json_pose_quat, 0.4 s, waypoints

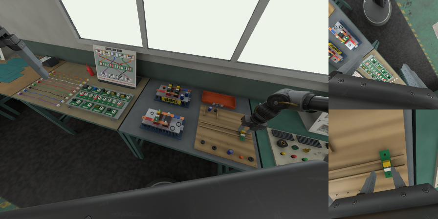R 383 -558 887, 0 1 -100, -43 -90 0, 42. L 400 320 1362, 0 0 -100, -22 98 0, 110. Base. Camera 124 -11 1532, 61 -8 -79, -14 -99 0
{"right": {"position": [0.383, -0.558, 0.887], "rotation": [0.003, -0.975, 0.221, 0.002], "gripper": 0.042}, "left": {"position": [0.400, 0.320, 1.362], "rotation": [0.000, -0.110, 0.994, 0.002], "gripper": 0.110}, "base": [0.000, 0.000, 0.000]}

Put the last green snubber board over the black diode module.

{"right": {"position": [0.379, -0.570, 0.880], "rotation": [0.001, -0.975, 0.221, 0.001]}}
